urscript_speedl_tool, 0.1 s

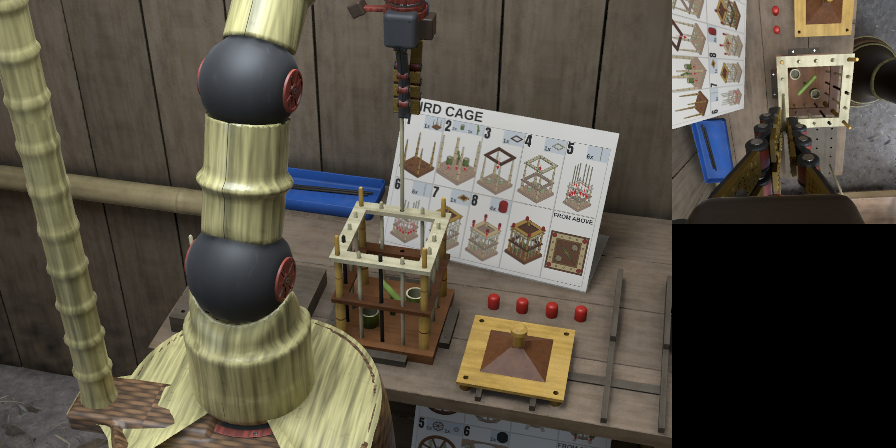R 78 850 1529, -1 100 -2, -28 -2 -96, 5. Base. Camera 1261, -3 58 81, 100 4 0

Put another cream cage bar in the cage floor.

speedl(in_tool([-0.002, -0.002, 0.021, 0.00, 0.00, 0.00]), a=5)
rq_move(255)
set_base([0.000, 0.000, 0.00])
